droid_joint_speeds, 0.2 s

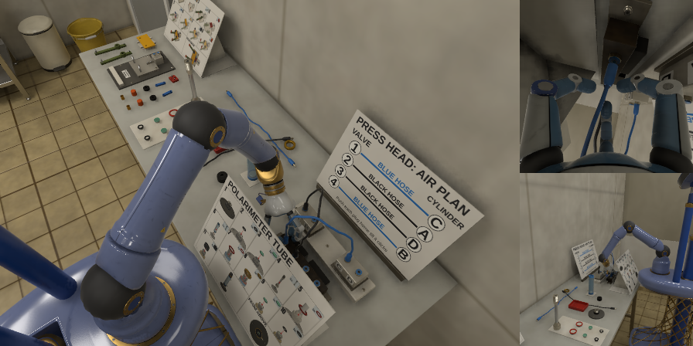R joints -19 51 -5 100 -39 60 69, 477 -38 90, -16 -66 -73, 93 -36 13, 34, tips 0 -25 132, 22 12 133, -22 13 133. Torso joints 594. Base. Camera 160 -317 982, 35 47 -81, 80 -60 0

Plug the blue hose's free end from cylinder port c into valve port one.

[0.03, -0.04, 0.01, 0.03, 0.03, -0.07, 0.02, 0.76, 0.000, 0.000, 0.000, 0.000, 0.000, 0.000, 0.000, 0.000, 0.000, 0.001, 0.000, 0.000, 0.00]
